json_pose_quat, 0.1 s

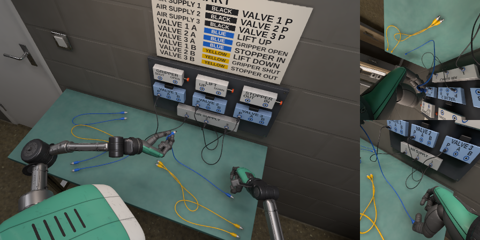R 489 -314 117, -12 35 -93, 97 23 -4, 13, tips 17 27 106, 17 66 108, 7 44 74, -10 40 66, -21 39 60. L 533 -35 269, 89 -45 3, 25 54 81, 4, tips 15 -35 124, 24 -56 126, 6 -52 125, -10 -43 56, -22 -42 51. Base. Camera 39 -258 1104, 56 20 -80, 33 -94 -1
{"right": {"position": [0.489, -0.314, 0.117], "rotation": [0.158, -0.612, -0.768, -0.101], "gripper": 0.013, "thumb": [0.017, 0.027, 0.106], "index": [0.017, 0.066, 0.108], "middle": [0.007, 0.044, 0.074], "ring": [-0.010, 0.040, 0.066], "little": [-0.021, 0.039, 0.060]}, "left": {"position": [0.533, -0.035, 0.269], "rotation": [0.698, 0.451, 0.531, 0.167], "gripper": 0.004, "thumb": [0.015, -0.035, 0.124], "index": [0.024, -0.056, 0.126], "middle": [0.006, -0.052, 0.125], "ring": [-0.010, -0.043, 0.056], "little": [-0.022, -0.042, 0.051]}, "base": [0.000, 0.000, 0.000]}

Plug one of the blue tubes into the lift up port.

{"right": {"position": [0.475, -0.336, 0.096], "rotation": [0.160, -0.657, -0.725, -0.133], "gripper": 0.012, "thumb": [0.017, 0.028, 0.106], "middle": [0.007, 0.043, 0.073], "ring": [-0.010, 0.040, 0.065]}, "left": {"gripper": 0.000, "thumb": [0.016, -0.048, 0.120], "index": [0.022, -0.047, 0.123], "middle": [0.006, -0.048, 0.123], "little": [-0.022, -0.042, 0.050]}}
